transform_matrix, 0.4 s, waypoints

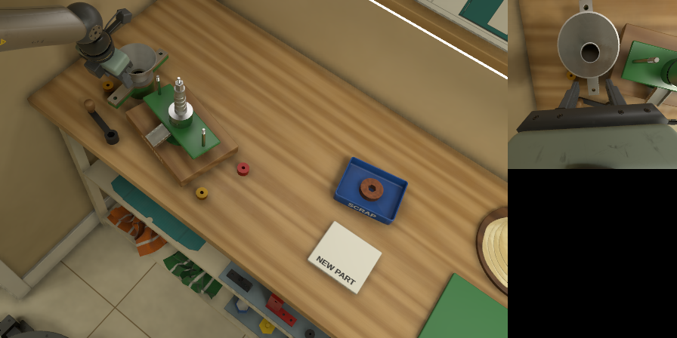R 691 166 113, 26 2 -97, 8 -100 0, 50. Base. Camera 225 -476 1052, 44 23 -87, 60 -79 10
matrix: 0.963 0.078 0.257 0.691 0.075 -0.997 0.021 0.166 0.258 -0.001 -0.966 0.113; gripper: 0.050
base: 0.000 0.000 0.000

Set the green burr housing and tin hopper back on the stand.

matrix: 0.963 0.086 0.257 0.699 0.083 -0.996 0.024 0.167 0.258 -0.001 -0.966 0.081
